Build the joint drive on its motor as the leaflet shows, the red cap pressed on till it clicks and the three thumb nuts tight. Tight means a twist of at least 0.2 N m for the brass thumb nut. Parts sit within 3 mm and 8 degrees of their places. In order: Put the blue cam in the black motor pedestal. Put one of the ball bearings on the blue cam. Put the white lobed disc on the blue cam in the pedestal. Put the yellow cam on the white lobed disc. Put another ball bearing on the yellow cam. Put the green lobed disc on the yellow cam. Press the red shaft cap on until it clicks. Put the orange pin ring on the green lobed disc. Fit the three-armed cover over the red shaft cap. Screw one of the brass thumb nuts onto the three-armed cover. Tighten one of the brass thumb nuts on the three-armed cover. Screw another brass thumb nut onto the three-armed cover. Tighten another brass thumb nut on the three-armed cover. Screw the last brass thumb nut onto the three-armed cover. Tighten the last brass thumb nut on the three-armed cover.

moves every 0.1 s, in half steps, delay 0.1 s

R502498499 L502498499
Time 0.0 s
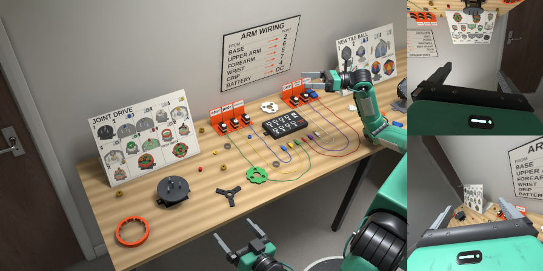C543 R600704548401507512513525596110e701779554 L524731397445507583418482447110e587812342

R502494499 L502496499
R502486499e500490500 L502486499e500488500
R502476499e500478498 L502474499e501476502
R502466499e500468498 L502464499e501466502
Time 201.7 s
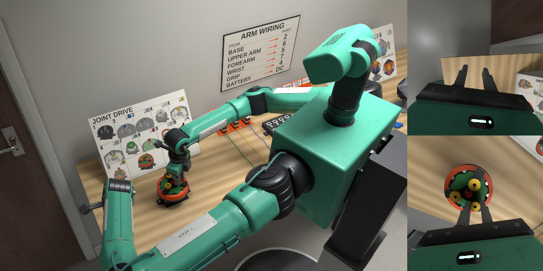C543 R480774477500600500565500576024e556720531 L422766422467594508472482594036e465686332

R502504499500608500500
R502504499500610500500e509536480
R502502499500610500500
R502502499500610500500
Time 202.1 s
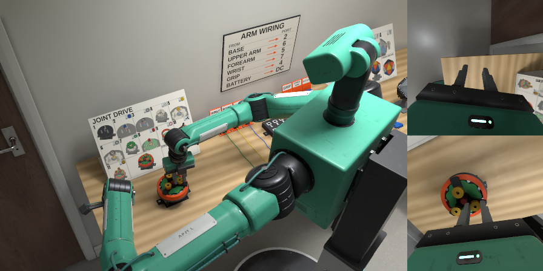C543 R480774477500600500599500514024e558726528 L422766422467594508472482594036e465686332

R502498499500610500500
R502492499498602500500
R502492499498564500500
hold
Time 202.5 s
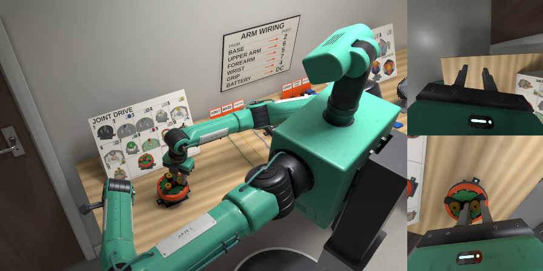C543 R480774477500600500586500448024e559732525 L422766422467594508472482594036e465686332

hold
hold
R502494499500452502510
R502494499500404502509
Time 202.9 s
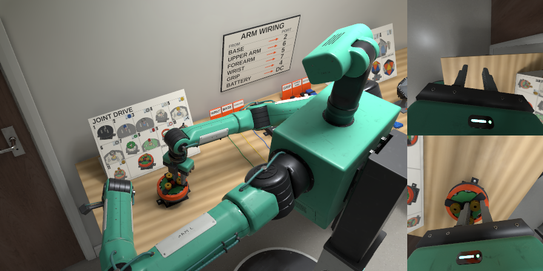C543 R480774477500600499592500460032e559731525 L422766422467594508472482594036e465686332

R504498501500388500500
R504502501500388500500e489474512
R504500501500388500500
R504498501500388500500
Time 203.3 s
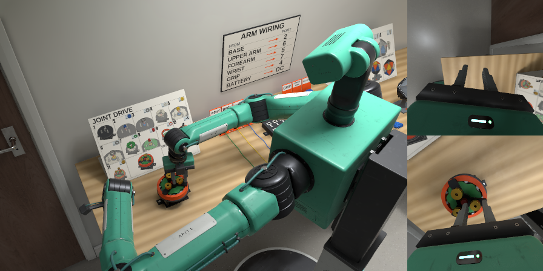C543 R480774477500600500590500543033e557724529 L422766422467594508472482594036e465686332

R504498501500388500500
R504498499500388500500
R502498500498388501500
R502498500498386501500
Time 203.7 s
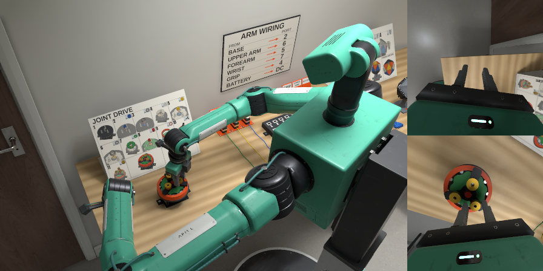C543 R480774477500600500527500596033e555717532 L422766422467594508472482594036e465686332

R504498501500386500500
R502496500500388500500
R502498500500388502500e494484501
R502498499500388502500
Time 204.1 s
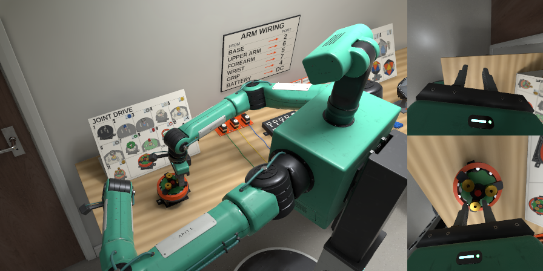C543 R480774477500600500444500583033e554712534 L422766422467594508472482594036e465686332

R504498501500388500500
R504498501500388500500
R502498499498388500500
R502496499498386500500
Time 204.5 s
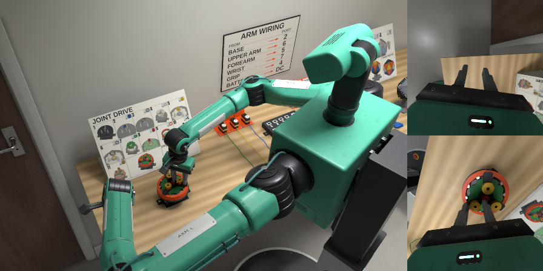C543 R480774477500600500401500512033e553707534 L422766422467594508472482594036e465686332

R502498500500388502500
R504498501500388502500
R504498501500388500500
R504498501500388500500e495492497
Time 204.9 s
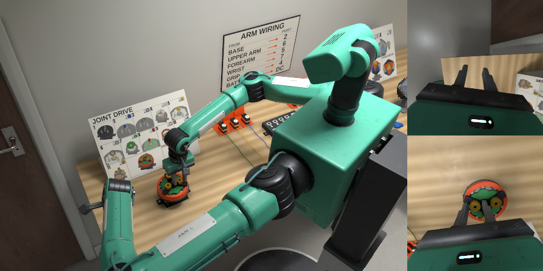C543 R480774477500600500426500433033e552703535 L422766422467594508472482594036e465686332

R502498500500386500500
R502498500500388500500
R502496499500388500500
R504498499500394500500
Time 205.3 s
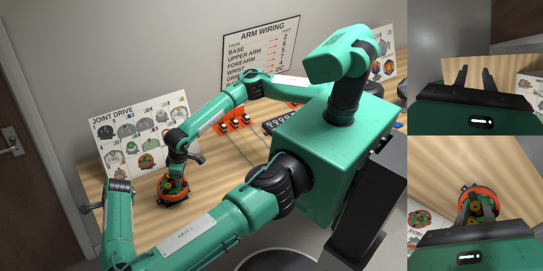C543 R480774477500600500503500400033e551700535 L422766422467594508472482594036e465686332

R504498501500434500500
R502498500500478500500
hold
R502498500500500502500
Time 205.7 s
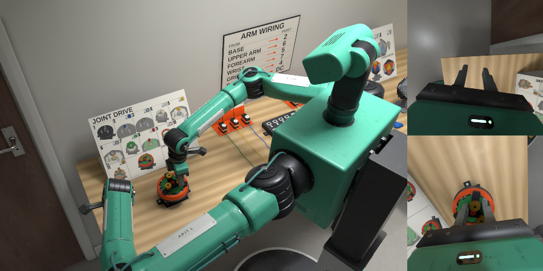C543 R480774477500600500532500405033e550699535 L422766422467594508472482594036e465686332

R504498501
hold
R502498499500508500482
R502498499500548500500
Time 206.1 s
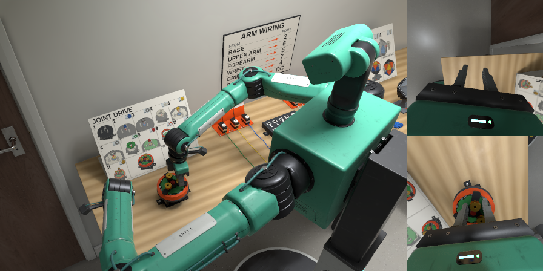C543 R480774477500600500530500405030e551699535 L422766422467594508472482594036e465686332

R502498499500590500500
R504498499500608500500
R504498499500612500500e505524497
R504498499500614500500
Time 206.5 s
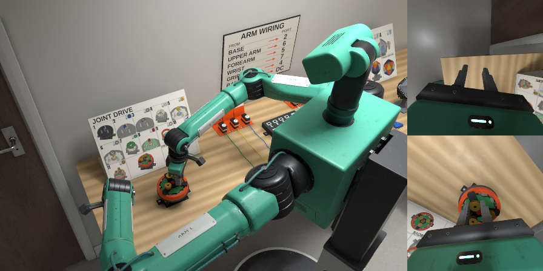C543 R480774477499600500456500410025e551702535 L422766422467594508472482594036e465686332

R504498499500614500500
R504498499498612500500
R504498499498612500500
R504498499500612498500
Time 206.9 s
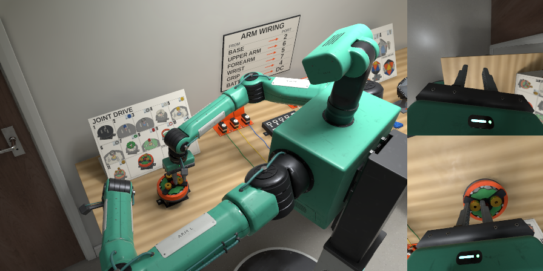C543 R480774477499600500403499475025e552706535 L422766422467594508472482594036e465686332

R504498499500612498500
R504498499500612500500
R504498499500614500500
R504498499500614500500
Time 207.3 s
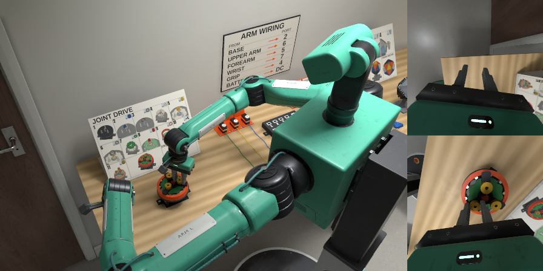C543 R480774477500600500418500557025e553709534 L422766422467594508472482594036e465686332

R504498499500612500500e504528491
R504498499500612500500
R504498499500612500500
R504498499500614500500
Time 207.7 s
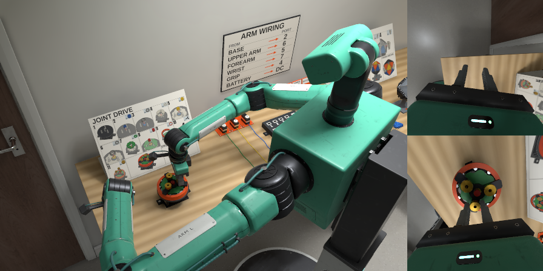C543 R480774477500600500490500599025e555715533 L422766422467594508472482594036e465686332

R504498499498614500500
R504498499498612500500
R504498499500612500500e506532483
R502498499500614500500
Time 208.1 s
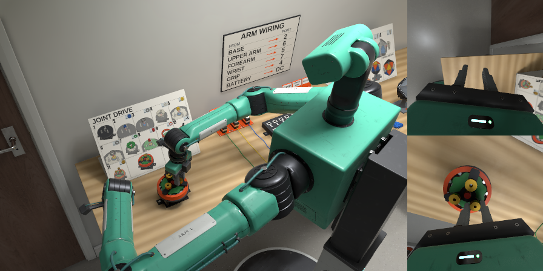C543 R480774477499600500569500573025e556721531 L422766422467594508472482594036e465686332

R502498499498614500500
R502498499498612500500
R502498499500612500500
R502498499500612500500
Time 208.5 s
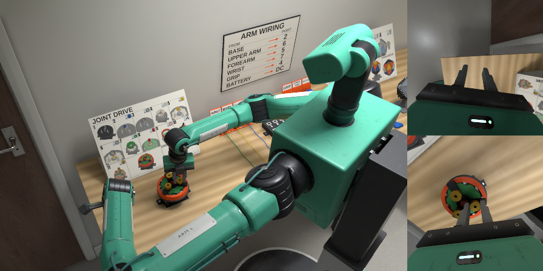C543 R480774477499600500600501495025e558727528 L422766422467594508472482594036e465686332

R502498499498604500500
R502496499498566500500
R502496499500524500500
hold
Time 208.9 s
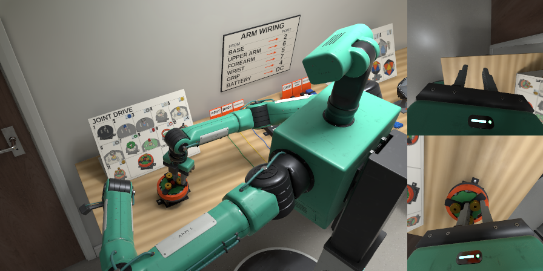C543 R480775477500600500585500447025e559731525 L422766422467594508472482594036e465686332

hold
R502498499500450500510e493490502
R502498499500402500508
R502498499500388500500
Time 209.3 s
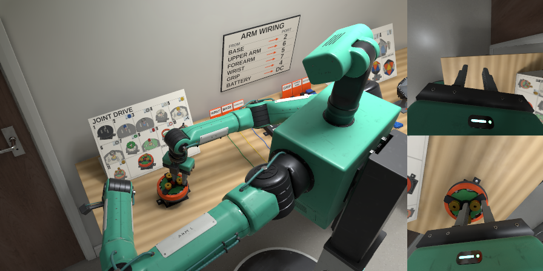C543 R480775477500600500598500480033e558729527 L422766422467594508472482594036e465686332

R504498501500388500500
R504498501498386500500
R504496501498388500500
R502496500500388502500
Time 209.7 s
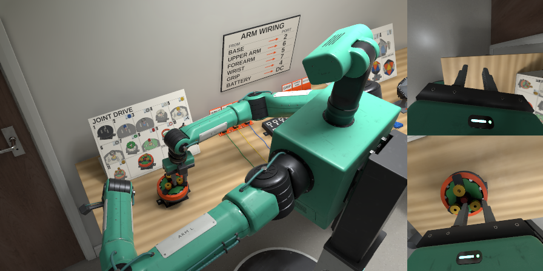C543 R480774477500600500579500561033e556721531 L422766422467594508472482594036e465686332

R502498500500386502500
R504498501500388500500
R504498501500388500500e493480502
R502498500500386500500
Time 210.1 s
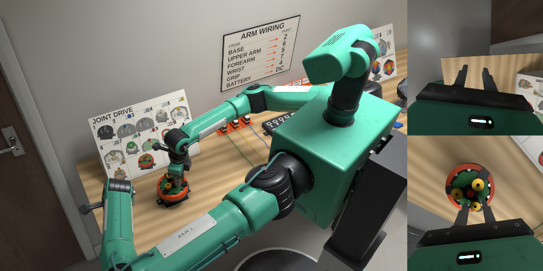C543 R480774477500600500505500600033e555715533 L422766422467594508472482594036e465686332

R502498499498386500500
R502498499498388501500
R504498501500388502500
R504498501500388500500
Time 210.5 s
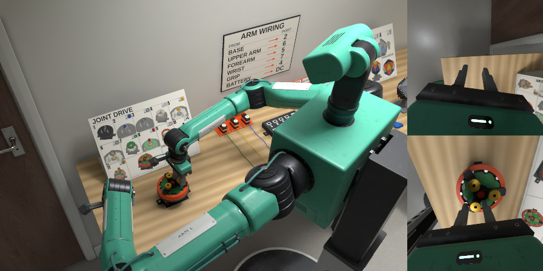C543 R480775477500600500427500568033e553710534 L422766422467594508472482594036e465686332

R502496500500386500500
R504498499500386500500
R502498500500388502500
R502498500498388500500e496490499
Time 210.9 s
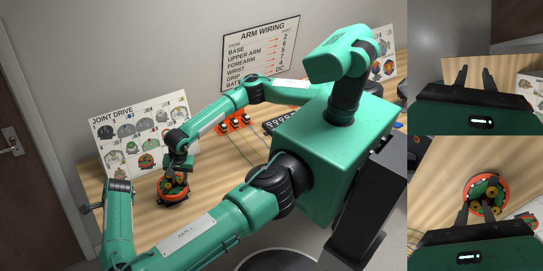C543 R480775477500600500401500489033e552705535 L422766422467594508472482594036e465686332

R502496500498386500500
R504498499500386500500
R504498499500388502500
R502498500500388502500
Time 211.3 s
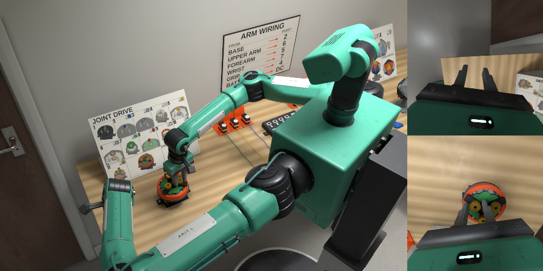C543 R480774477499600499453499412033e551702535 L422766422467594508472482594036e465686332

R502498500500388500500
R504498499500386500500
R504498501500394500500
R502498500500434500500
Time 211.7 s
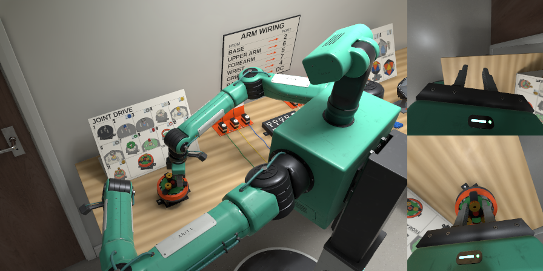C543 R480775477500600500524500403033e550699535 L422766422467594508472482594036e465686332

R502496500500478500500
hold
hold
R502498500500548500482
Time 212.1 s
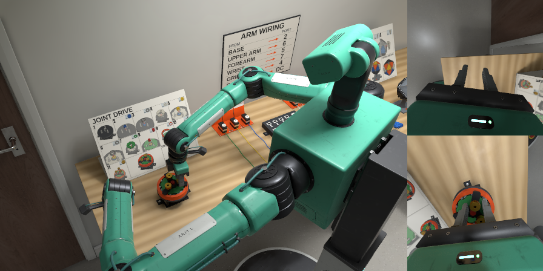C543 R480774477500600500534500406033e550698535 L422766422467594508472482594036e465686332

R502500499500596500500e503518497
R504500499500612500500
R504500499500614500500
R504500499500614500500
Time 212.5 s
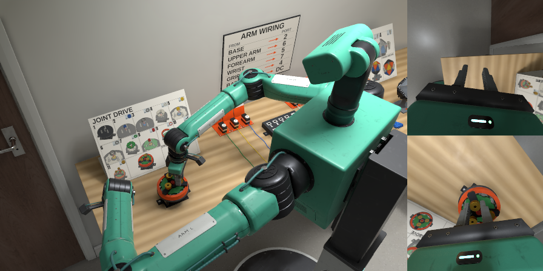C543 R480774477500600499457499410025e551701535 L422766422467594508472482594036e465686332

R504500499500614500500
R504500499500614498500
R504500499500612498500e502524492
R504500499500612498500
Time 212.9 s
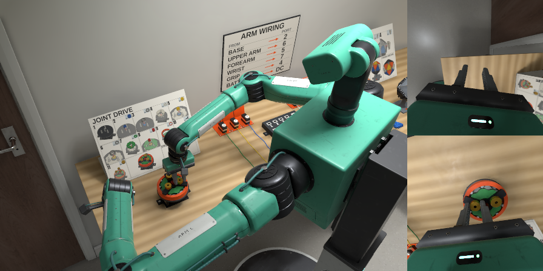C543 R480774477500600500401500485025e552705535 L422766422467594508472482594036e465686332

R504500499500614500500
R504500499500614500500
R504500499500612500500
R504500499500612498500
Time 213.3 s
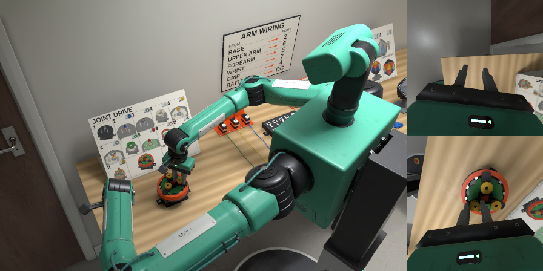C543 R480774477499600500417500557025e553709534 L422766422467594508472482594036e465686332

R504500499500614498500
R504498499500614500500e505530489
R504498499500614500500
R504498499500612500500
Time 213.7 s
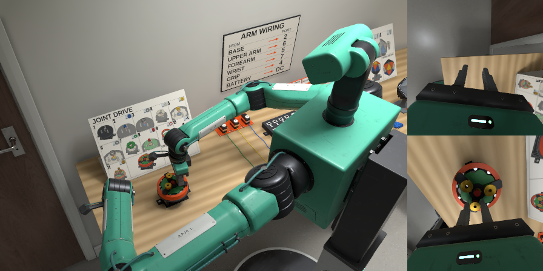C543 R480774477500600500490500600025e555714533 L422766422467594508472482594036e465686332

R504498499500612500500
R504498499500612500500
R502498499500614500500
R502498499500614500500
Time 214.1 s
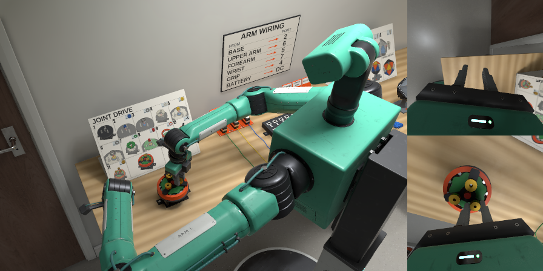C543 R480775477500600500569500572025e556720531 L422766422467594508472482594036e465686332

R502498499500612500500e507534481
R502498499500614500500
R502498499498614500500
R502498499498612500500
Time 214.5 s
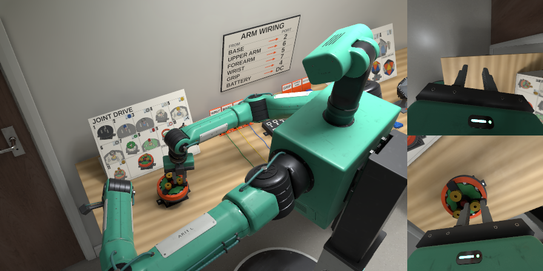C543 R480775477500600500599500484025e558727528 L422766422467594508472482594036e465686332

R502498499500604500500
R502498499500566500500
R502498499500524500500
hold
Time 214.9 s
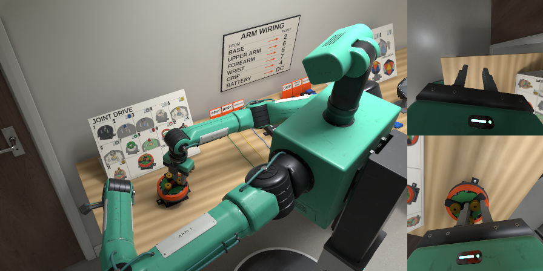C543 R480775477500600500584500446025e559731525 L422766422467594508472482594036e465686332

hold
R502498499498450500510
R502498499498402500508
R502498499500388500500
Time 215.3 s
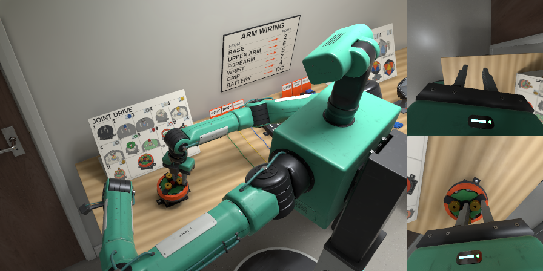C543 R480775477500600499598500480033e558728527 L422766422467594508472482594036e465686332

R504498501500388502500
R504498501500388502500e491474512
R504498501500386500500
R502498500500386500500
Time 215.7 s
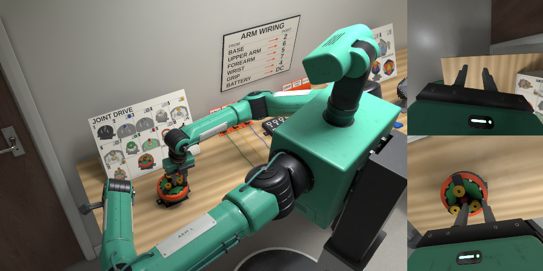C543 R480775477500600500579500561033e556721531 L422766422467594508472482594036e465686332

R502496500500388502500
R504498501500386500500
R504498501500386500500
R502496500498388501500
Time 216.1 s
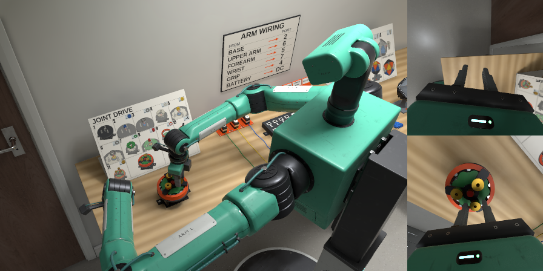C543 R480775477500600500505500600033e554714533 L422766422467594508472482594036e465686332

R502498499498388500500
R502498499500388500500e494484499
R504498501500386502500
R504498501500386502500
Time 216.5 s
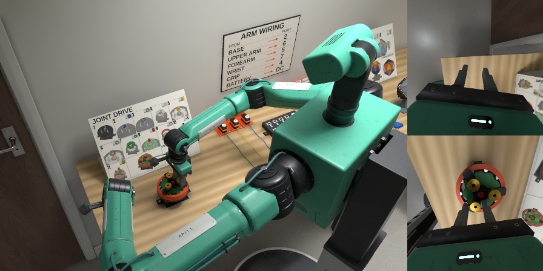C543 R480775477500600500420500560033e553710534 L422766422467594508472482594036e465686332

R502498500500386500500
R502498499500386500500
R502496500500388500500
R504498501500388500500
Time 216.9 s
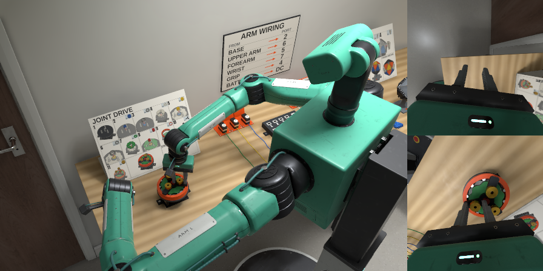C543 R480775477500600500402500478033e552705535 L422766422467594508472482594036e465686332

R502498500498388500500
R504498499498386500500
R502496499500386502500
R502498500500386502500
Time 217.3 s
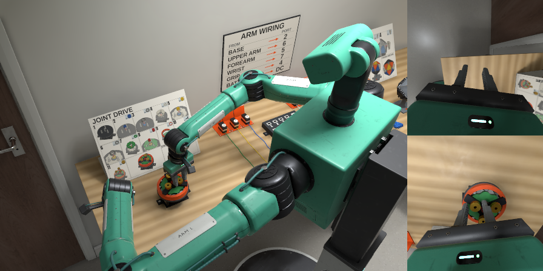C543 R480775477500600500444499417033e551701535 L422766422467594508472482594036e465686332

R504498501500388500500e497496497
R504498501500388500500
R502498500500394500500
R502498500500434500500
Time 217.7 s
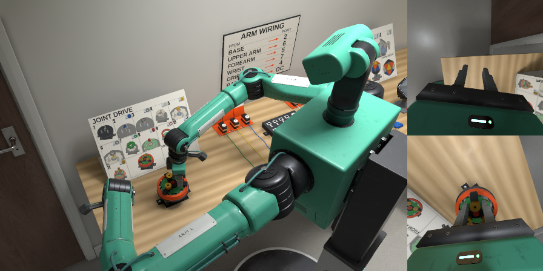C543 R480775477500600500524500403033e550699535 L422766422467594508472482594036e465686332

hold
hold
hold
R502498500500548500482
